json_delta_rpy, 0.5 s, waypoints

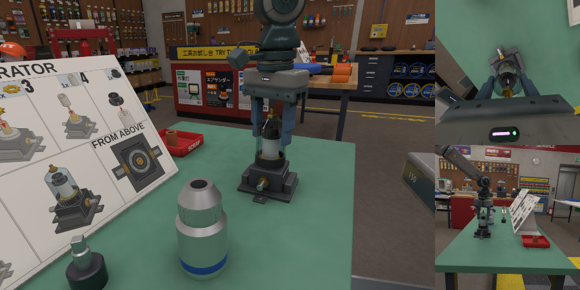R 522 110 916, 0 0 -100, 82 -57 0, 57. Camera 518 579 1085, 21 -90 -38, -98 -22 -3

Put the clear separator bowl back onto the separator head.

{"arm": {"position": {"x": 0.1, "y": 0.0, "z": 0.7}, "rotation": {"roll": 0.0, "pitch": 0.0, "yaw": -30.2}, "grip": 0.42}}
